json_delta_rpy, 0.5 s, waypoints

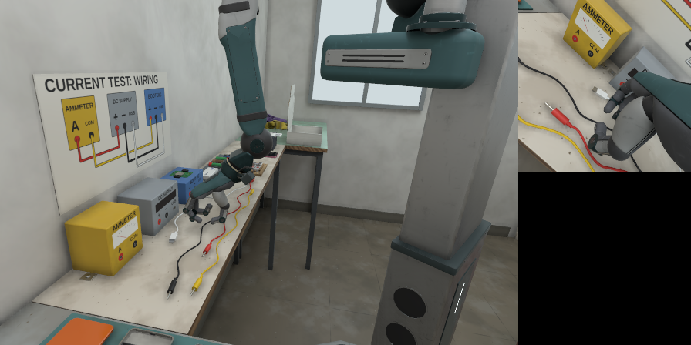R 322 330 41, -6 6 -100, 74 67 -1, 10, tips 18 30 106, 17 65 108, 6 43 75. Base. Camera -238 698 412, 68 -65 -33, -68 -73 4

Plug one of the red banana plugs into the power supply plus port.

{"arm": {"position": {"x": -29.1, "y": 11.1, "z": -4.7}, "rotation": {"roll": 8.0, "pitch": 6.6, "yaw": -9.3}, "grip": 0.12, "thumb": {"thumb_x": 0.0, "thumb_y": -0.1, "thumb_z": 0.0}, "index": {"index_x": 0.1, "index_y": -0.5, "index_z": -0.3}, "middle": {"middle_x": 0.0, "middle_y": 0.1, "middle_z": 0.2}}, "base": {"forward": 0.5, "left": 0.0, "turn_left": 0.0}}
